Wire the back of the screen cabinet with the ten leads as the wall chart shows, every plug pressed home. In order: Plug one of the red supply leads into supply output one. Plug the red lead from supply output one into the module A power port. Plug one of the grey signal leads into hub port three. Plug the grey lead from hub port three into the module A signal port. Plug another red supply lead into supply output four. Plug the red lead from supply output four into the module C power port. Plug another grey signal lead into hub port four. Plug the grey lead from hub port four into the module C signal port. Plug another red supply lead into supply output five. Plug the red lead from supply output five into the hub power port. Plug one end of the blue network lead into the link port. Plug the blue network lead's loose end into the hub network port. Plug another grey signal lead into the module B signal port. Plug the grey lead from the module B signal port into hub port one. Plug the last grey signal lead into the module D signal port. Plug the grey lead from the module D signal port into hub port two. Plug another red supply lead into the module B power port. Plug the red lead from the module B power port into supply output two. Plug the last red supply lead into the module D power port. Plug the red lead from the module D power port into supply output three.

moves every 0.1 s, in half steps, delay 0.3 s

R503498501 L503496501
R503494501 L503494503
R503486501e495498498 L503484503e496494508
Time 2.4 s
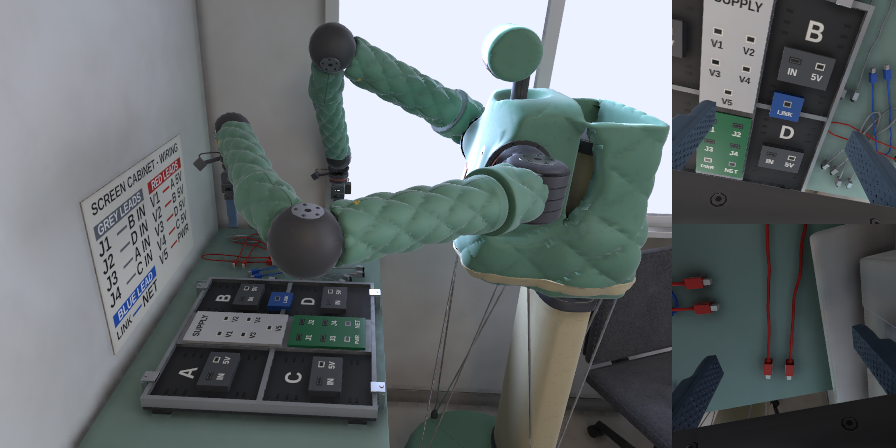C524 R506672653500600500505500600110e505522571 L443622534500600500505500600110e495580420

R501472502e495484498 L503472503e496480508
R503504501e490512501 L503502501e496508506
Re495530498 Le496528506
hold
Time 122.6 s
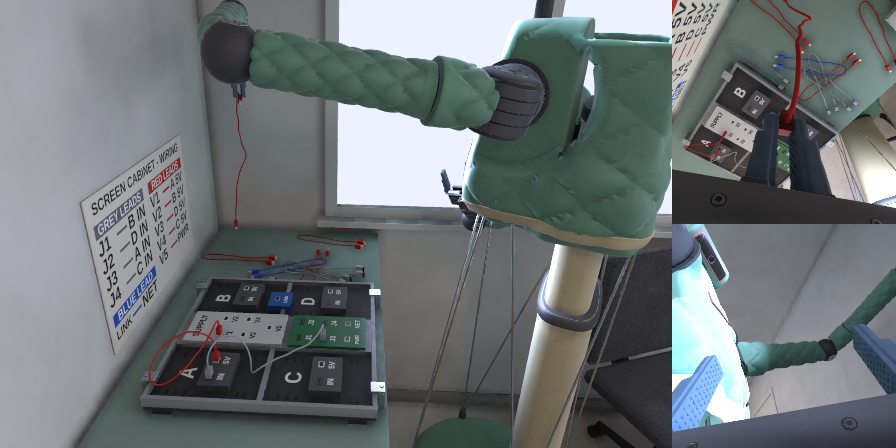C524 R601618614460414469421514560110e746634623 L433562613504599491594500535011e455519495

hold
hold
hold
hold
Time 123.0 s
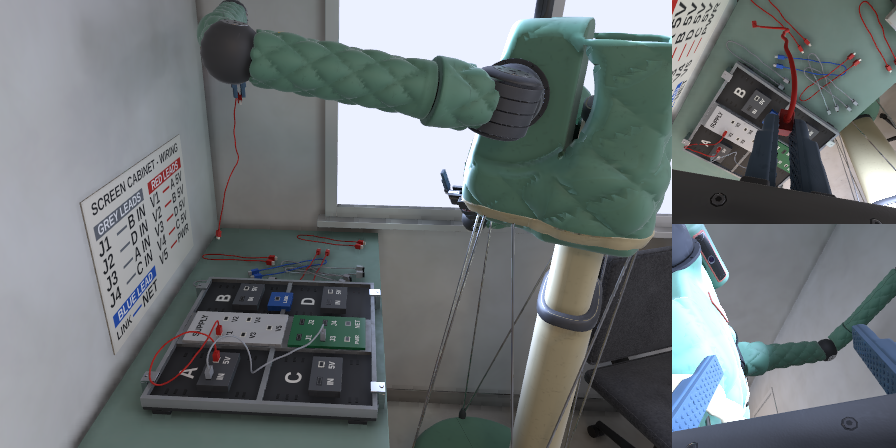C524 R601618614460414469421514560110e746634623 L433562613504599491594500535011e455519495

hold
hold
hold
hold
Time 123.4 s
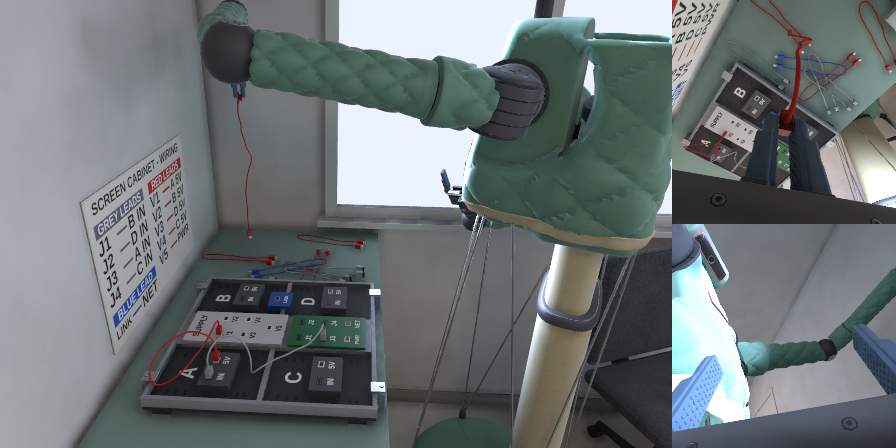C524 R601618614460414469421514560110e746634623 L433562613504599491594500535011e455519495

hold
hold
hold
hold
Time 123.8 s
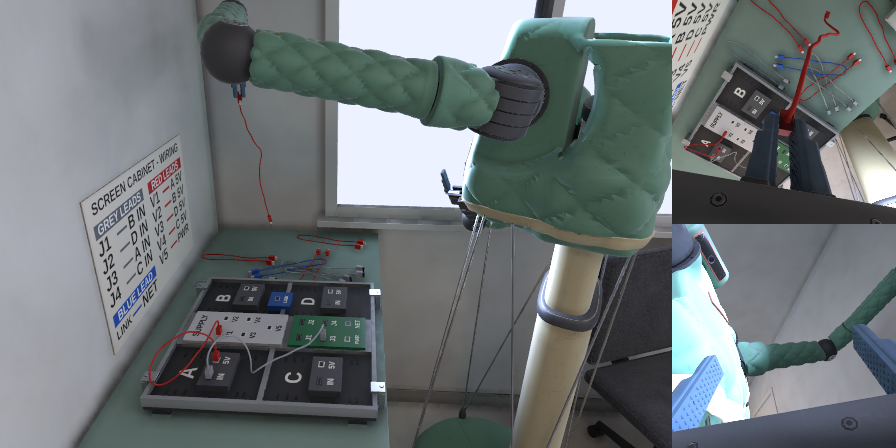C524 R601618614460414469421514560110e746634623 L433562613504599491594500535011e455519495

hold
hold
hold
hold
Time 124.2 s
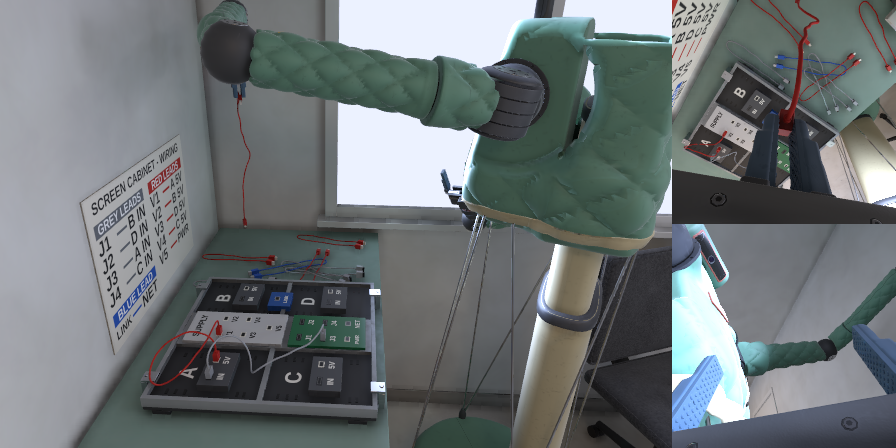C524 R601618614460414469421514560110e746634623 L433562613504599491594500535011e455519495

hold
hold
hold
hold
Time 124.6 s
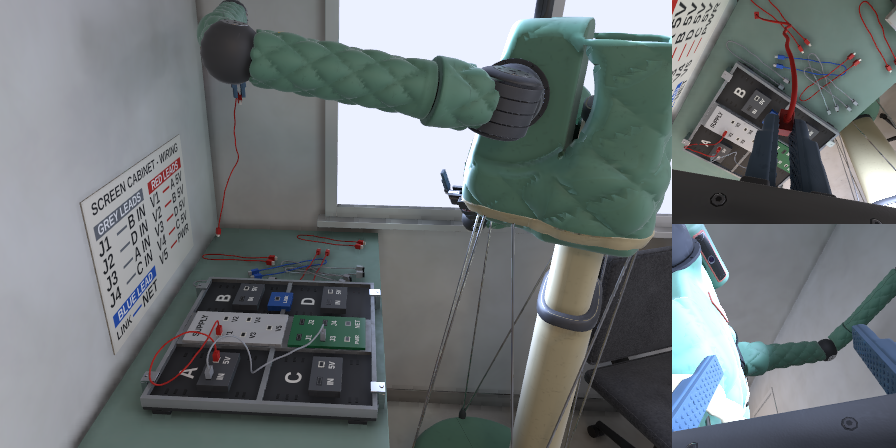C524 R601618614460414469421514560110e746634623 L433562613504599491594500535011e455519495

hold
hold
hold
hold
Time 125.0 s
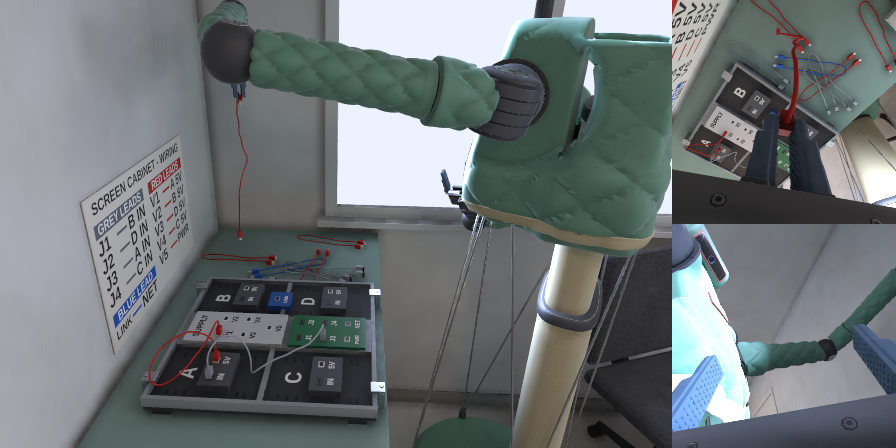C524 R601618614460414469421514560110e746634623 L433562613504599491594500535011e455519495

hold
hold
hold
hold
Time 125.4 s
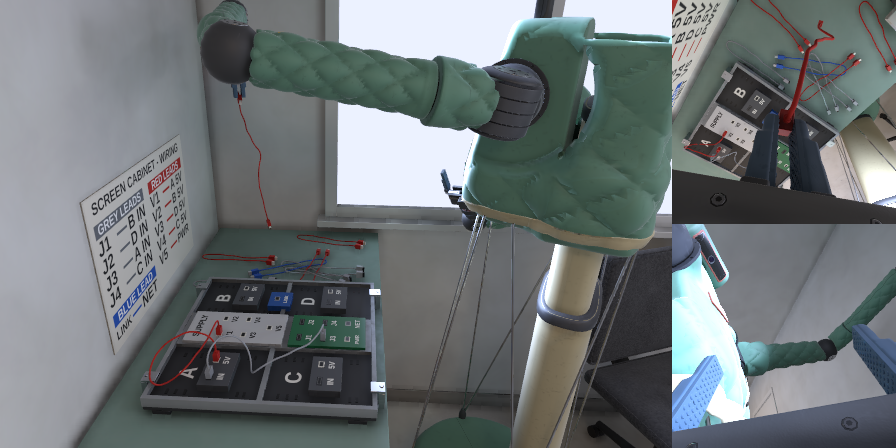C524 R601618614460414469421514560110e746634623 L433562613504599491594500535011e455519495

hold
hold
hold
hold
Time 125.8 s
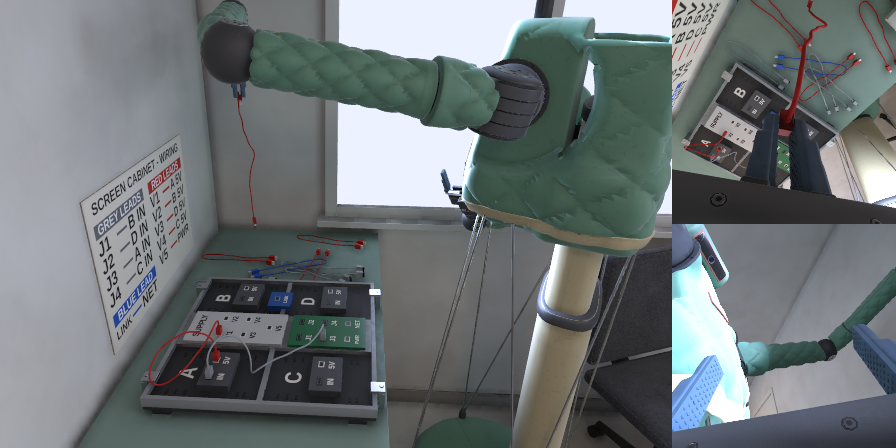C524 R601618614460414469421514560110e746634623 L433562613504599491594500535011e455519495

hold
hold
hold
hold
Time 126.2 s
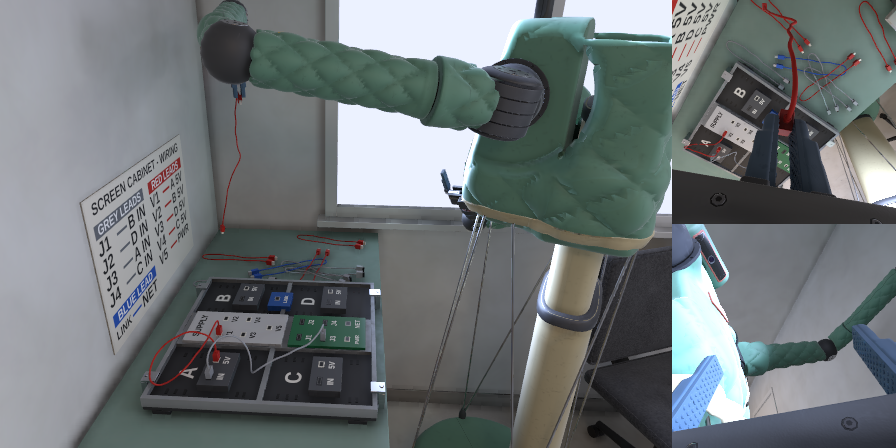C524 R601618614460414469421514560110e746634623 L433562613504599491594500535011e455519495

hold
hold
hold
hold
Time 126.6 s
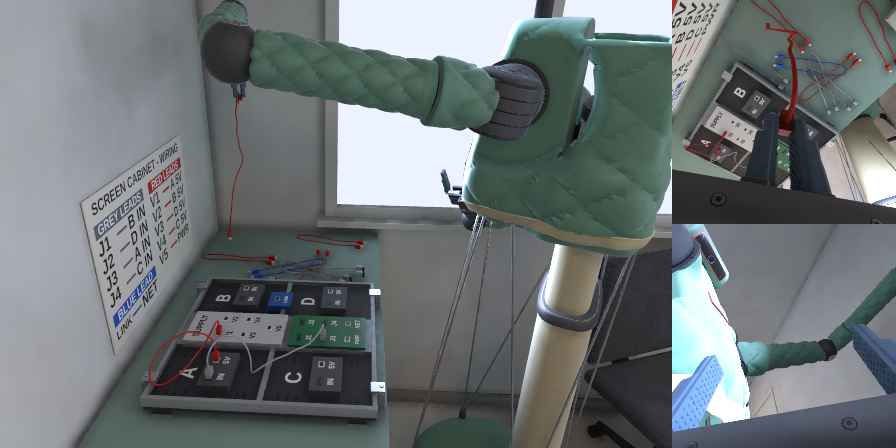C524 R601618614460414469421514560110e746634623 L433562613504599491594500535011e455519495

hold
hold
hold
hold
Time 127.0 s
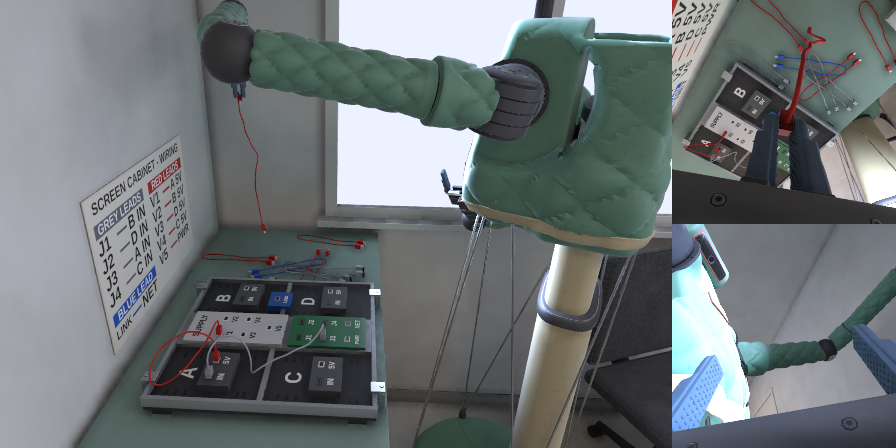C524 R601618614460414469421514560110e746634623 L433562613504599491594500535011e455519495

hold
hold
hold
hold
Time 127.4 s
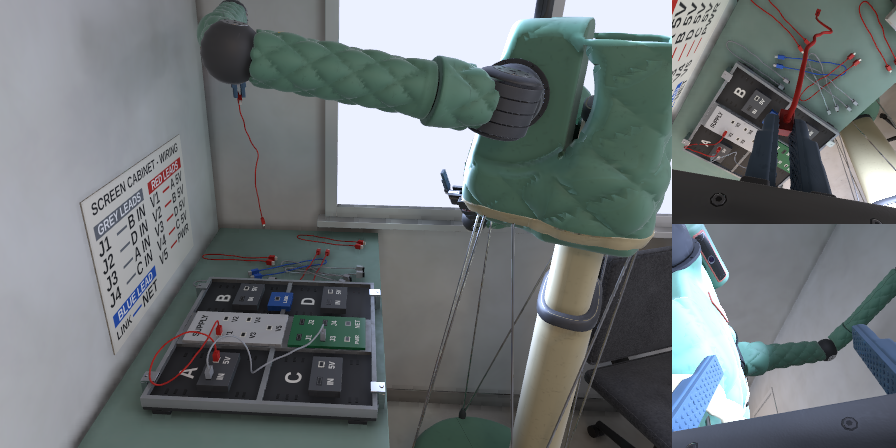C524 R601618614460414469421514560110e746634623 L433562613504599491594500535011e455519495

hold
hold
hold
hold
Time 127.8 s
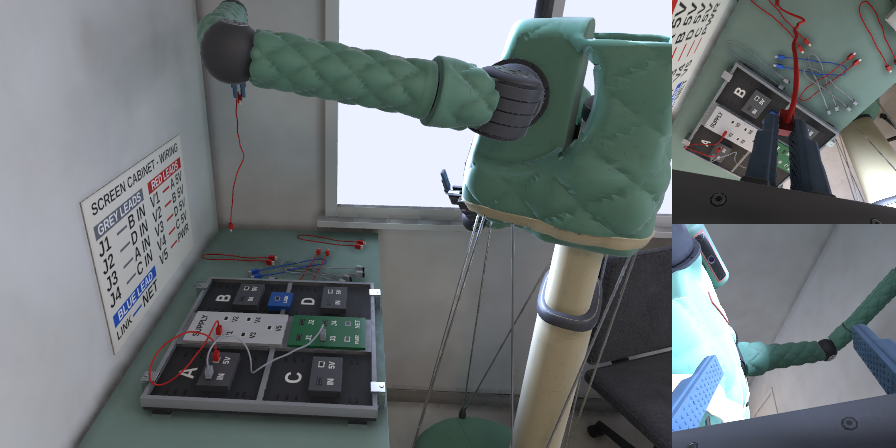C524 R601618614460414469421514560110e746634623 L433562613504599491594500535011e455519495

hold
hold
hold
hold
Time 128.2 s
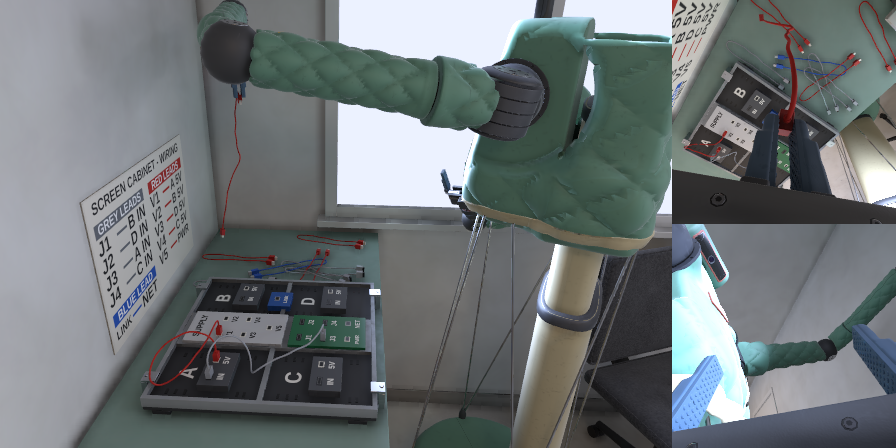C524 R601618614460414469421514560110e746634623 L433562613504599491594500535011e455519495

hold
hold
L503494497
L504482494503494503500
